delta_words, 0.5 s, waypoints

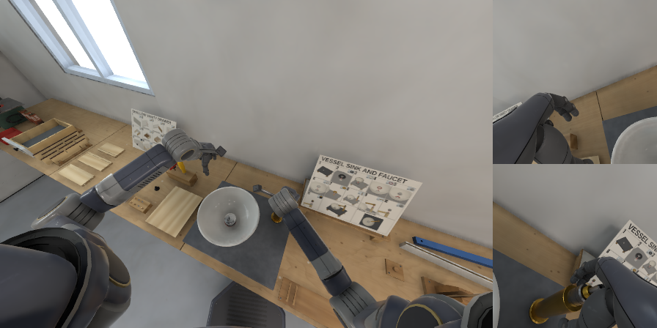R 155 661 339, 0 100 -1, 50 1 86, 56, tips 15 12 124, 23 82 126, 6 82 126, -10 41 64, -21 40 56. L -148 505 431, 0 100 0, -12 0 -99, 69, tips 15 -5 125, 24 -88 126, 6 -88 125, -10 -40 66, -21 -39 60. Base. Camera 1680, 0 76 65, 100 0 0

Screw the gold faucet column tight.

R left 2 up 1 away 1 ccw 53 close 1t500501500i500500500m500499500r500499502l500500503 L left 1 away 1 tipaway 0 open 1t500500500i500500500m500499500r500500500l500500500 B500500500
